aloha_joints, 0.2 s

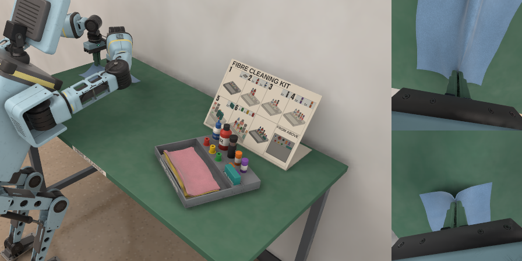R joints 138 11 -86 68 -82 99 -32, 604 -50 54, 1 0 -100, -100 1 -1, 2. L joints 138 24 -87 76 98 -100 -37, 605 134 53, 0 0 -100, -100 0 0, 2. Torso joints 252. Base. Camera -467 -1456 920, 64 53 -56, 67 -74 6
[2.406, 0.414, -1.516, 1.324, 1.717, -1.743, -0.641, 0.02, 2.406, 0.200, -1.507, 1.186, -1.433, 1.733, -0.559, 0.02, 0.252, 0.000, 0.000, 0.000]

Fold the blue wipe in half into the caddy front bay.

[2.439, 0.397, -1.494, 1.287, 1.733, -1.789, -0.654, 0.02, 2.444, 0.183, -1.489, 1.144, -1.413, 1.775, -0.576, 0.03, 0.252, 0.000, 0.000, 0.000]
